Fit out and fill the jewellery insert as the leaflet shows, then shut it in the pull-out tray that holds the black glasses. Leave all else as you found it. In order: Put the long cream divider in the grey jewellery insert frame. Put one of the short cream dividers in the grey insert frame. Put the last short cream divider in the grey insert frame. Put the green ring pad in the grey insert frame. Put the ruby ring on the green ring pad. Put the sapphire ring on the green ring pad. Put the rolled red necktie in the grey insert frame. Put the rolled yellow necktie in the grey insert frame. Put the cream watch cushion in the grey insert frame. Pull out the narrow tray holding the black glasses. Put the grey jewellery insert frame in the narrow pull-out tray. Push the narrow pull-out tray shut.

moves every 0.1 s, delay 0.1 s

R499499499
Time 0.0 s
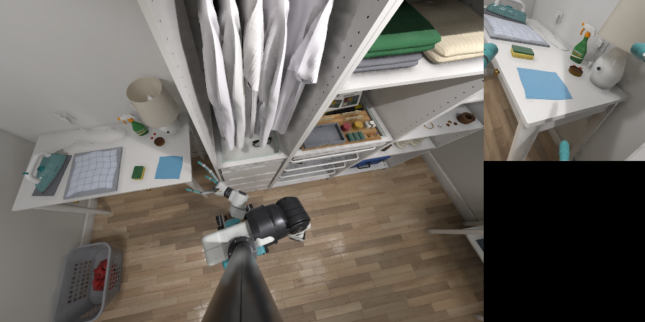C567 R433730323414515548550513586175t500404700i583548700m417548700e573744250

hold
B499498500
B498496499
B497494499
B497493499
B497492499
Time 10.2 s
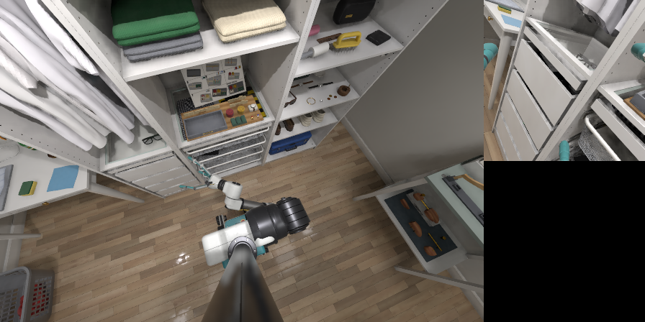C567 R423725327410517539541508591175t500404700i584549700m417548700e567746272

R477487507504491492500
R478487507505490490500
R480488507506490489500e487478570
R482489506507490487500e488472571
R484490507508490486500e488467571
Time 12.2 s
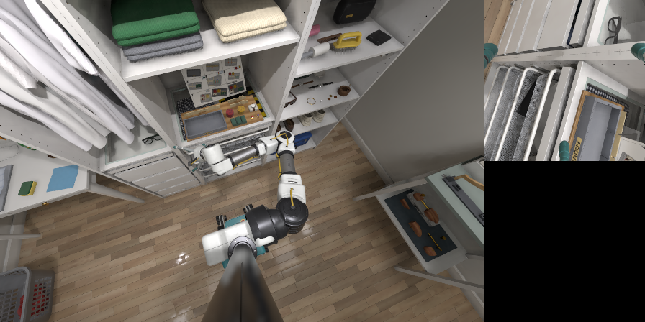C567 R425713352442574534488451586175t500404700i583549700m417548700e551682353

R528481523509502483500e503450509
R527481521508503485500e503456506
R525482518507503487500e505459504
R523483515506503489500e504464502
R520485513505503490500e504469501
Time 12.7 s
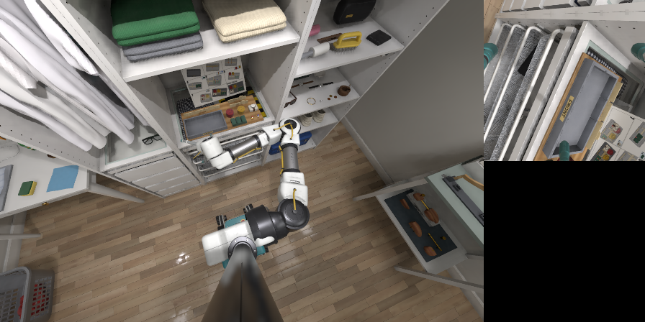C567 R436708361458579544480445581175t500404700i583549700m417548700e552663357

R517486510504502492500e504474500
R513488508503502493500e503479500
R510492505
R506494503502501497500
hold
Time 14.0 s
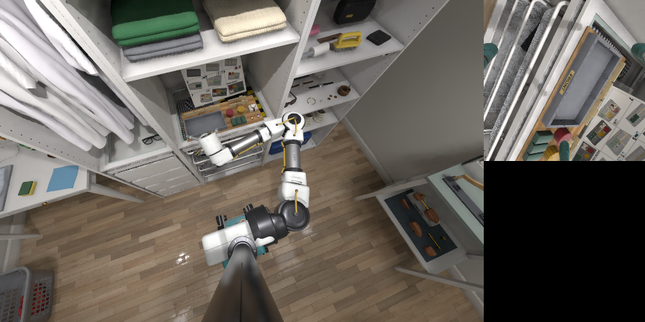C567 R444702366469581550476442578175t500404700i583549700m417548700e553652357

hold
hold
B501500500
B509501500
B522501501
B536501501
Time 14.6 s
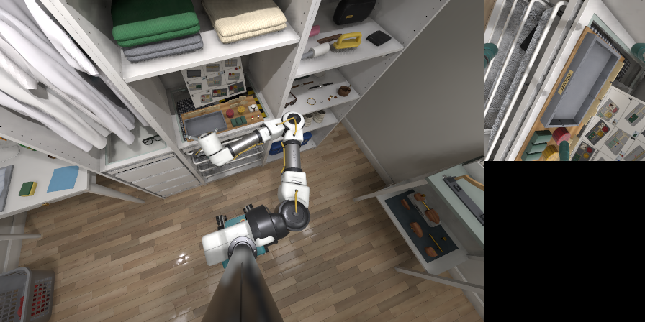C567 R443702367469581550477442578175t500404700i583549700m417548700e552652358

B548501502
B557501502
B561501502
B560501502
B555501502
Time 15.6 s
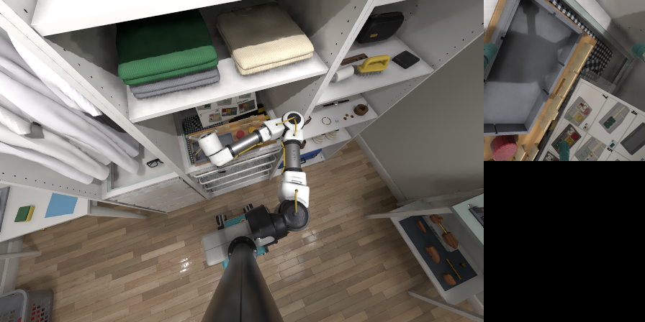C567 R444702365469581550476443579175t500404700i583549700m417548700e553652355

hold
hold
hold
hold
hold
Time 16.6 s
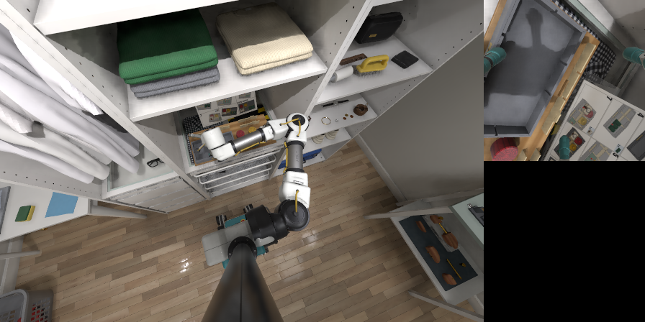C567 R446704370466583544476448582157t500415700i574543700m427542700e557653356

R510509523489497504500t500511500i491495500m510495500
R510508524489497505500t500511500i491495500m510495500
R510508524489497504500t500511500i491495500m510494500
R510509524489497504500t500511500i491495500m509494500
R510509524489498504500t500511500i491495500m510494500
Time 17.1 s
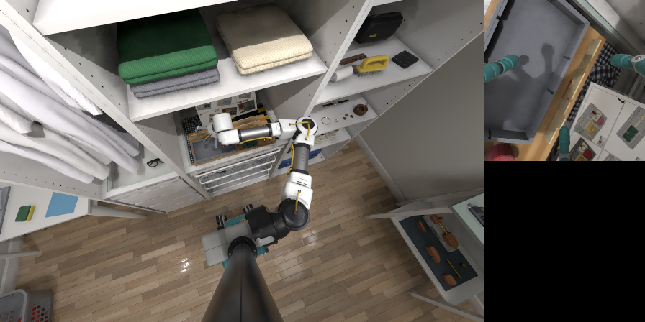C567 R449708379460587529476459588122t500433700i559535700m442534700e568657354

R510509524489498505500t500511500i491495500m510494500
R510509523489498505500t500511500i491494500m510494500
R510509523489497505500t500512500i491494500m510494500e511503496
R510509524490497504500t500512500i490494500m510494500
R510509524490497504500t500512500i490495500m510494500
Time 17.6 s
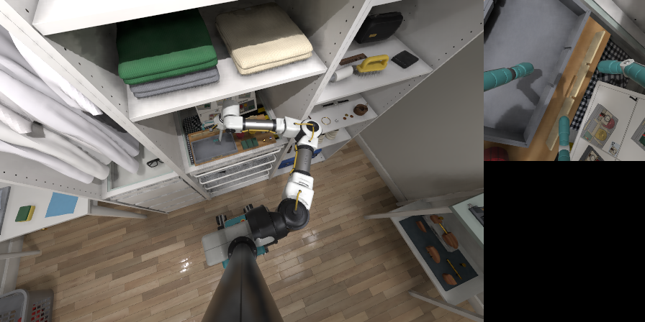C567 R453712388454588514475472593086t500452700i545526700m458524700e573659352

R510509523489497504500t500512500i490494500m511494500
R510510523489498504500t500512500i490494500m511494500
R510510523489498504500t500513500i489494500m511494500
R510510523489498504500t500513500i489494500m511494500
R510509524489497504500t500513500i489494500m511494500
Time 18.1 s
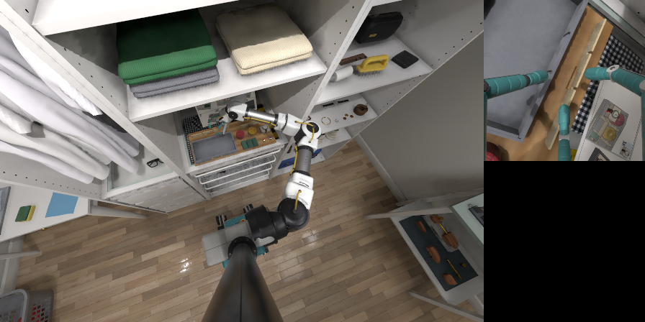C567 R456716397449586499472484595048t500472700i529517700m474515700e573661352

R510510524489497504500t500506500i489493500m510494500
R509510523489497504500t500505500i490494500m505497500
R509510521491498504500i494497500m503498500
R507508518493498503500t500505498i496498498m505497498
R507509514495499502500t500501500i499500500m501499500
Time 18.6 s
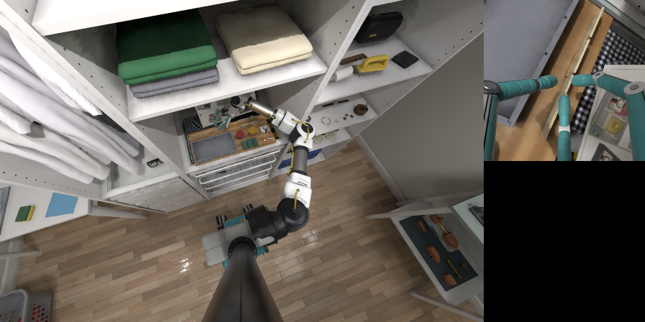C567 R460721405445582485469497595021t500484700i515509700m485509700e568664353

R505508512
R504508510t500498501
R503507508
R502505505
hold
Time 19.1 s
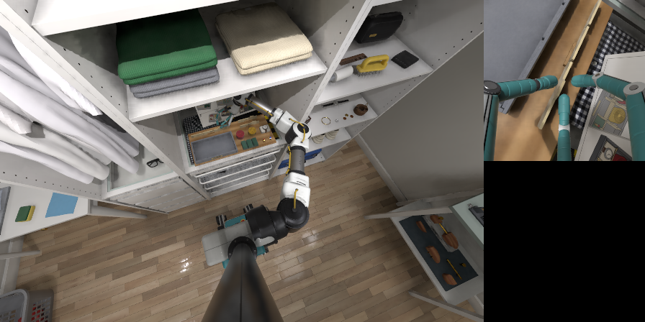C567 R462724410444581482469500595020t500484700i514509700m486508700e564666354

hold
hold
hold
R500506498
R500513499
R500518499
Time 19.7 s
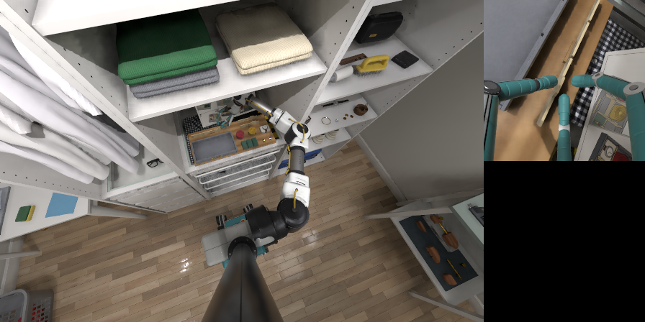C567 R462725410444581482469500595020t500484700i514509700m486508700e564667354

R499517499
R499511499
hold
R500501498
Rt500503500i497498500m503499500
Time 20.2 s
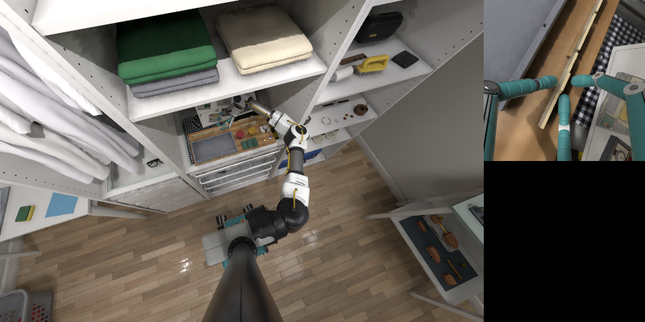C567 R462731411444581482469500595020t500484700i514509700m486508700e563669353

Rt500506500i495497500m505497500
Ri495497500
Rt500506500i495497500m505497500
Rt500506500i495497500m505497500
Rt500501500i495497500m505497500
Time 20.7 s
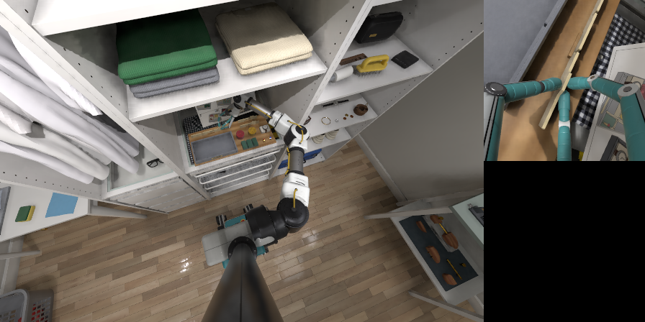C567 R462731411444581482469500595007t500490700i508505700m492505700e563670353

Ri494496499m500499499
Rt500510496i490493495m510493495
Rt500520492i483489490m519488490
Rt500526489i476484486m527484486
Rm525483486
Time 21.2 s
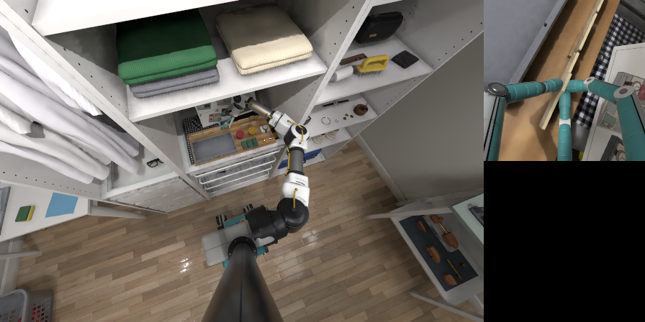C567 R462731411444581482469500595000t500492699i504504699m495504699e563670353

Ri477483487
Rt500522491i475484486m525484486
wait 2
R499492498e498495502
R499482498e499489503
R499464498
R501450495
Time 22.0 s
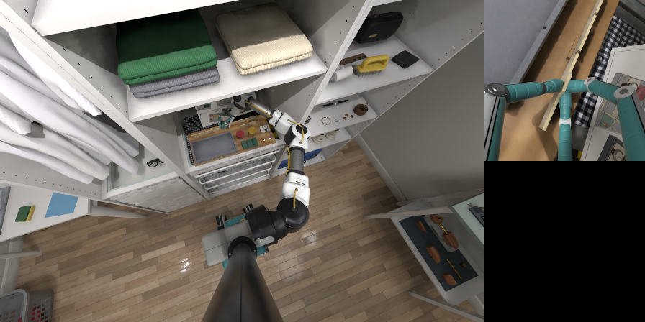C567 R462728410444581482469500595000t500493699i503504699m496504699e563668353

R505452480
R510464463500500501500
R515480446500500502500
R518490436500500503500e558500477
R519497433499500504500
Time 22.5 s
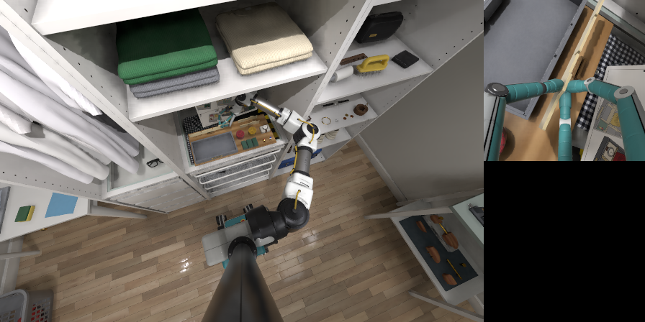C567 R466714400443580483469499595000t500493699i503504699m496504699e573663351

R517502436
R513510450
R508515466
R504514481499499501500
hold
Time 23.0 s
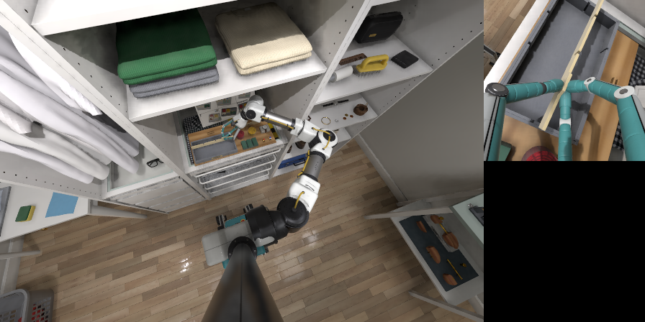C567 R471717380441579482469498595000t500493699i503504699m496504699e590664343

hold
hold
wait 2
R499501499
R498504498500499500500
R498507498
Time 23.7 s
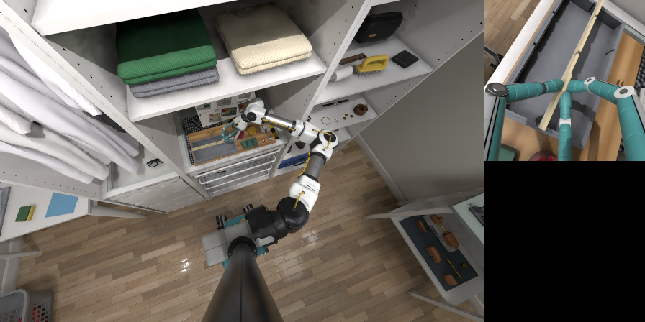C567 R471719379440578482469499595000t500493699i503504699m496504699e592665342

R498507498500499500500
R499505499500499500500
R499502499
hold
hold
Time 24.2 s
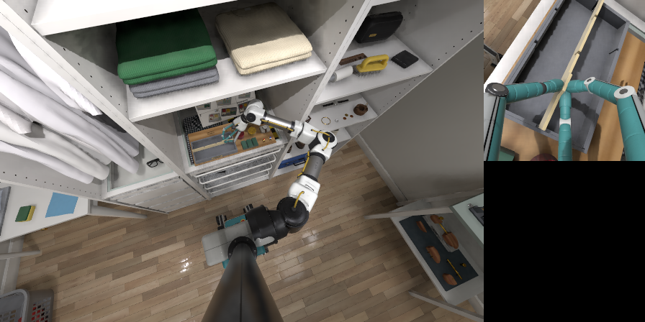C567 R471721379440578481468499595000t500493699i503504699m496504699e591666343

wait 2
R500500498501500499500
R500502498
R500504498
R499505499500501499500
R498504499
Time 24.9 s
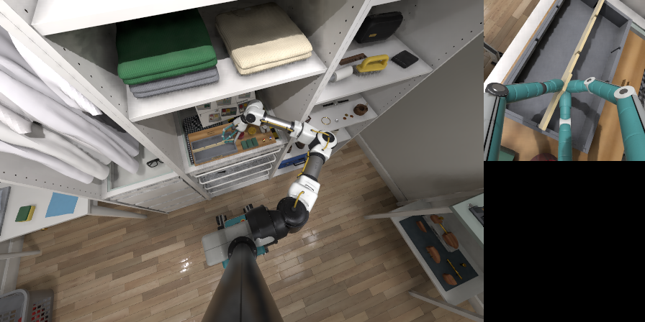C567 R471722379441579481467498595000t500493699i503504699m496504699e591666343

R498503499
R498504498500500500500
R498505498
R499506498
R499506498
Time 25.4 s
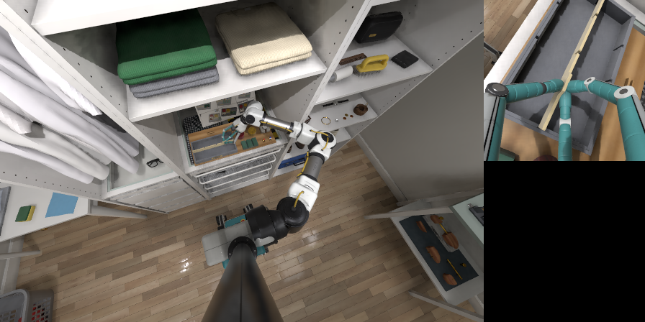C567 R471725379441579481468499595000t500493699i503504699m496504699e590667343

R499506498
R500506499500500501500
R500506499
R500506499
R500506499500500501500
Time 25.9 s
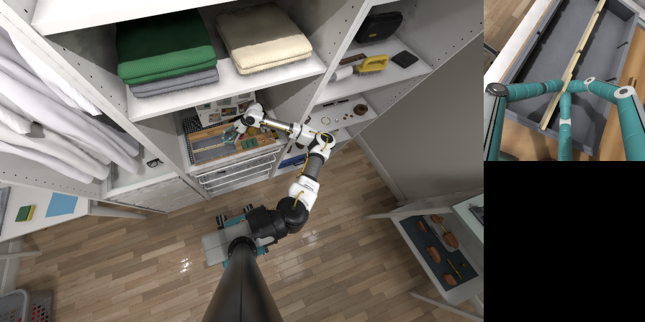C567 R471727379441578481468499595000t500493699i503504699m496504699e591669342

R500506499
R500507499
R500506499
hold
hold
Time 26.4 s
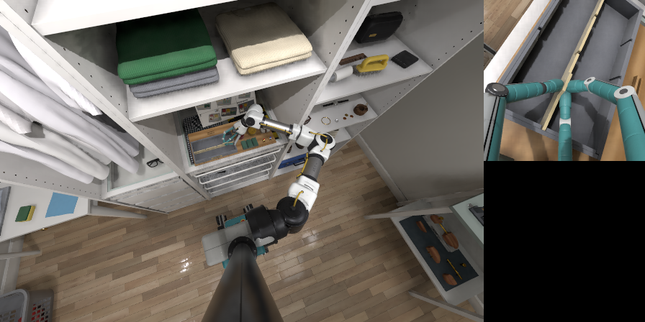C567 R471730379440578481468499595000t500493699i503504699m496504699e591670342

hold
Rt500515494i483489492m517489492
Rt500503499i496497499m504497499
Rt500499500i501500500m499500500
R499499498t500499500i501501500m499501500
Rt500499499i501501499m498501499
Rt500498499i501501499m498501499
Rt500494500i506503500m494502500
Rt500494501i507502500m492503501
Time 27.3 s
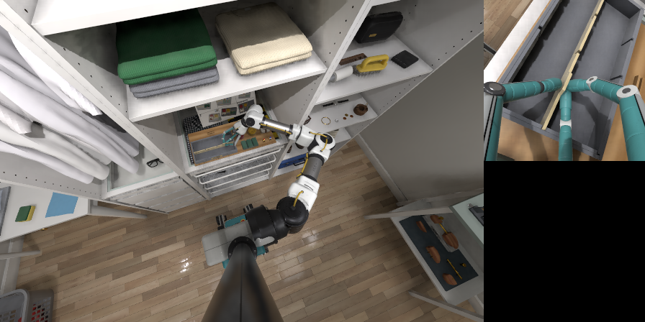C567 R471730379440578481468499595005t500490699i506506699m494506698e591670342

Rt500497501m491503502
Ri503500500m491502501
Rm491502501
Rm491502502
hold
Rm492502502
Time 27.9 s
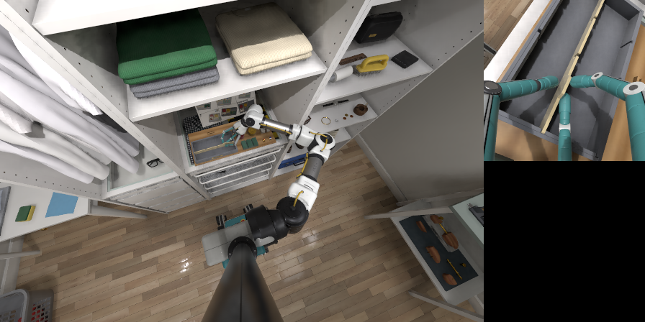C567 R471730379440578481468498595017t500485700i513508699m488508699e591670342

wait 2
R501491499m492501501e502494500
R501481499
R501472500m494501501
R503469502500500499500t500499500i501501500m502500500
R513475513502500493500m505500499
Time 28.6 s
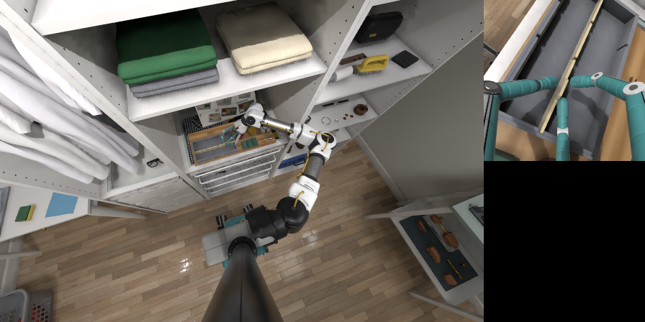C567 R471726379440578481468499595022t500485700i513508699m480509700e591668342

R526484526504500487500m505499499
R538491537505500482500
R544496543506500479500e488480509
R547498546507500478500m501500500
R548498547507501477500
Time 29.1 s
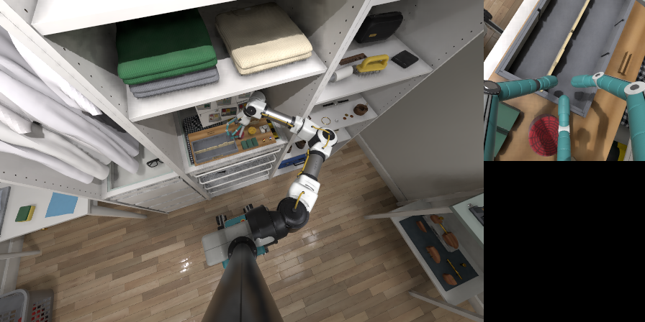C567 R482721389453587485468499595020t500484700i514509699m485508699e589662344

R549499547507501476500
R549499547507501476500
R549500547508500476500
R548500546508500477500
R543503541506500481500
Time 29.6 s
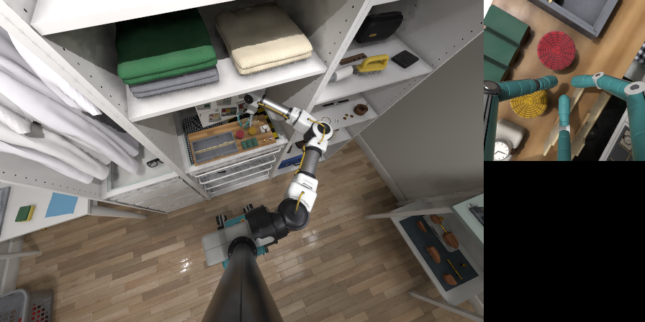C567 R503722409482598493468501595020t500484700i514509699m486508699e582656348

R536506534505501486500e484496507
R524506522
hold
hold
hold
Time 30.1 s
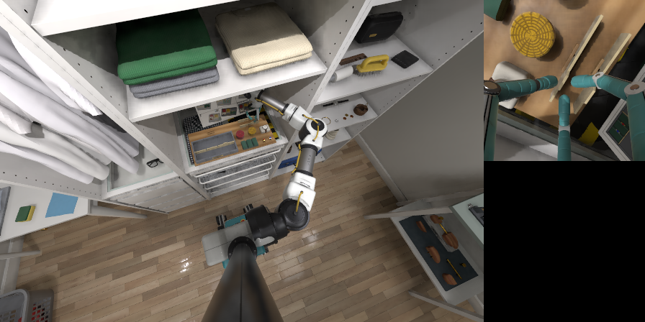C567 R518724422499600499469501595020t500484700i514509699m486508699e576655351

hold
hold
R499506498
R498513498501499499500
R498518498
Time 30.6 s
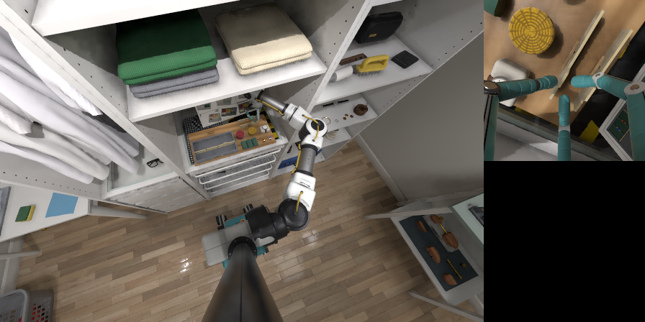C567 R518725423500600500469500595020t500484700i514509699m486508699e576655351

R498516498
R499511498
R499505498500500500500
hold
Rt500503500i498499500m502499500
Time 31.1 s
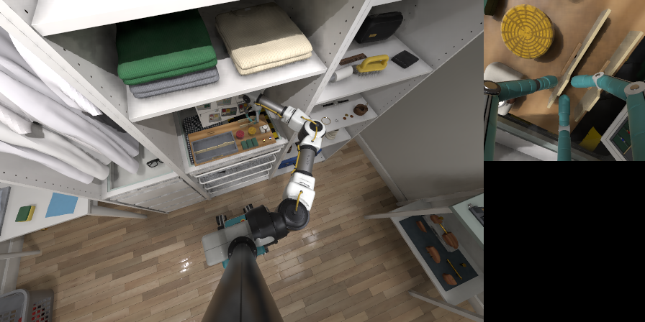C567 R518730422500600500468500595020t500484700i514509699m486508699e576657351

Rt500505500i497498500m504498500
Rt500505500i497498500m504498500
Rt500505500i497498500m504498500
Rt500505500i497498500m504497500
Rt500505500i497498500m504497500
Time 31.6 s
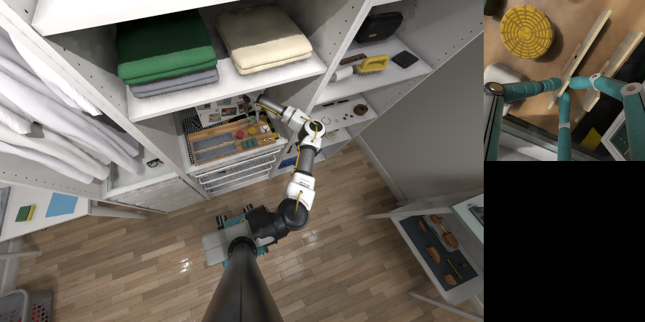C567 R518731422500600500468500595009t500490700i510506699m490506700e576657351

Rt500500499i496498500m500499500
Rt500500499i496497500
Ri496497500
Ri496497500
Ri498498499m502499499
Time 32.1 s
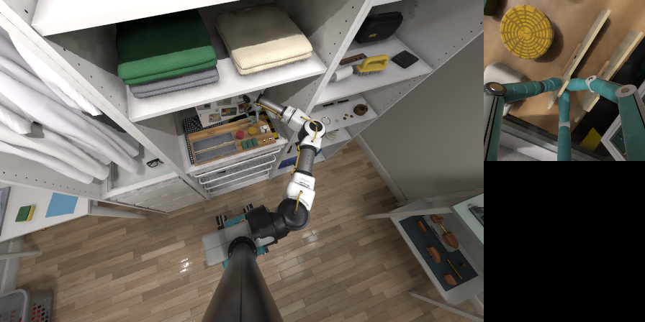C567 R518731422500600500468500595006t500490700i506505700m491505700e576657351

Rt500509497i489493495m512493495
Rt500518493i480487489m522488490
Rt500523490i475484486m525485487
Rm524485487
Rm524485487
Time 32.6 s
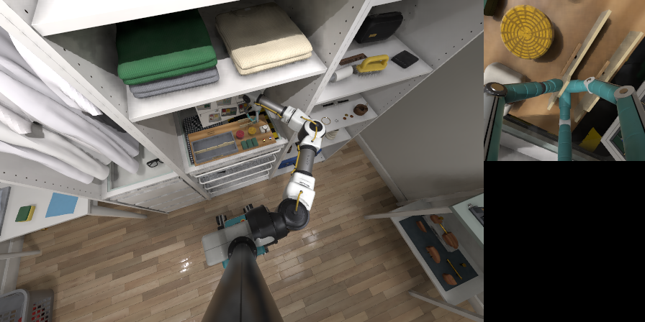C567 R518731422500600500468500595000t500492698i503504699m495504698e576657351

Rt500520492i475484486
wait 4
R500498499
hold
hold
R499491499
R499481499
R498463498
R495450496500497500500
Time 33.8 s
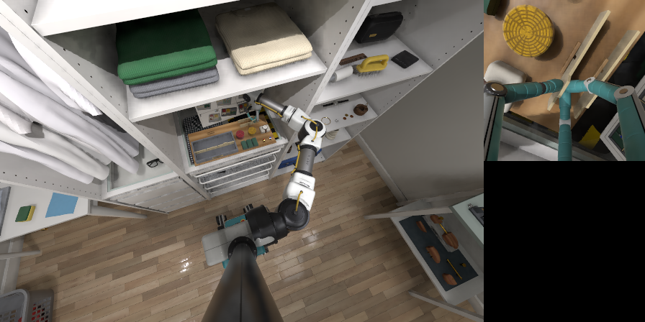C567 R518728423500600500468500595000t500492698i503504699m496504698e576657351

R480454488500489500500e492481503
R464467479500480500500e487485505
R448483470500472500500e483491506
R440491466499468500500
R436496463499465501500
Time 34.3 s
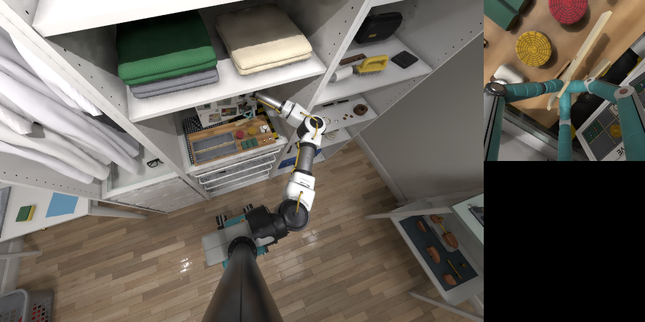C567 R509715418500600500453500588000t500492698i503504699m496504698e573651352

R434497462499464501500
R433498461499463501500
R433499461499463501500e465500508
R433499462499464501500e463499507
R434499462500464501500e459499507
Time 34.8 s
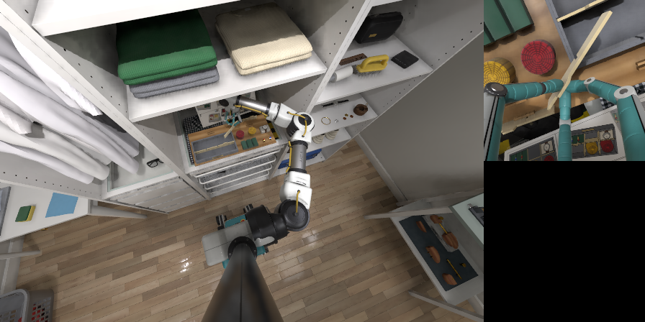C567 R484714404499600499417500556000t500493698i503504699m496504698e561651355

R434499462500464501500e456500506
R434499462500463501500e455500504
R433499462500463501500
R433499462500464502500
R436500463500466501500
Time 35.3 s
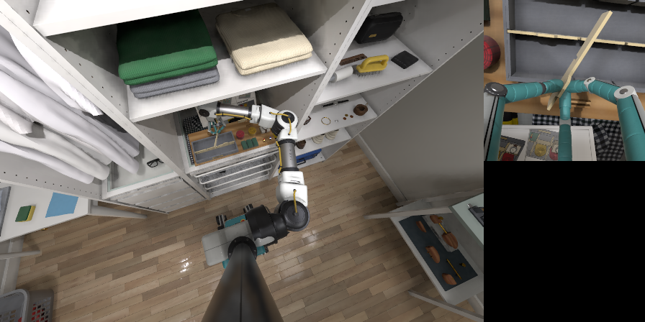C567 R456714388499600498400499505000t500493698i503504699m496504698e544650357

R441502466500469501500
R454508473500476501500
R468513481500485501500
R483512489
hold
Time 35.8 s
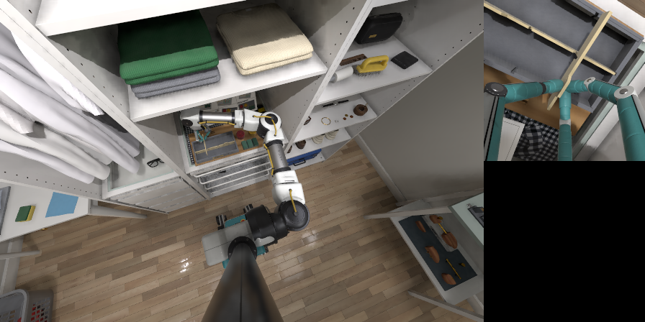C567 R437717377499600498404498470000t500493698i503504699m496504698e528652356

hold
hold
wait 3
R501502499500499500500
R502505500500498500500
R503507500499497499500
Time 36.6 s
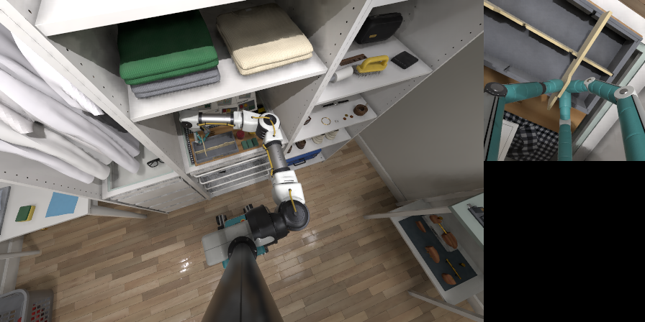C567 R436719377498600498405498469000t500493698i503504699m496504698e527653356

R503507500499497499500
hold
R501502499500499500500
hold
hold
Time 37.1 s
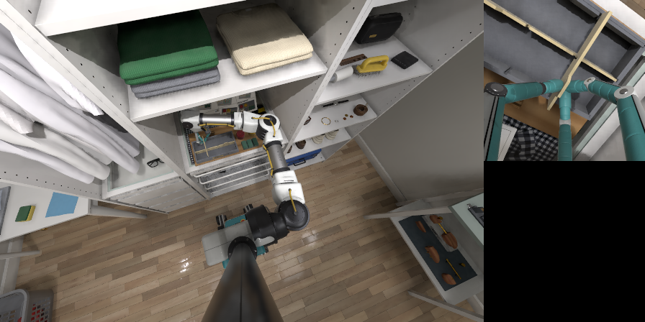C567 R438721377499600497406498466000t500493698i503504699m496504698e527655356

hold
hold
R500499498501500500500
R501500498502500501500
R501502498e505499501
R500504498
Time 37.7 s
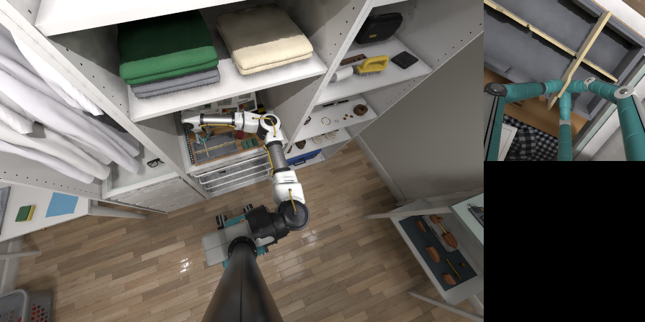C567 R438722377498600498406498466000t500493698i503504699m496504698e528655356

R499505498501501500500
R498504497
R499504497500500500500
R499504497500499500500
R499504498
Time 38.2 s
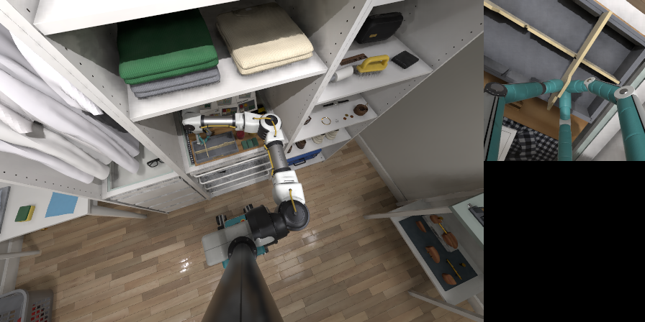C567 R438723377498600499406498467000t500493698i503504699m496504698e529655356

R499505499
R499506499
R500506499499500500500
R500506499498500499500
R499506500
